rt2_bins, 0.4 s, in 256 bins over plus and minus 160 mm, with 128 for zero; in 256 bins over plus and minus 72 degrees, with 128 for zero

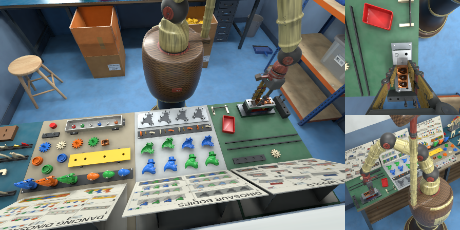R 367 420 100, 0 -1 -100, -100 1 0, 33. Base. Camera 877 -134 800, -56 10 -83, 14 99 2

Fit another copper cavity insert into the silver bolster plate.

0 128 128 124 128 128 128 212 128 128 128
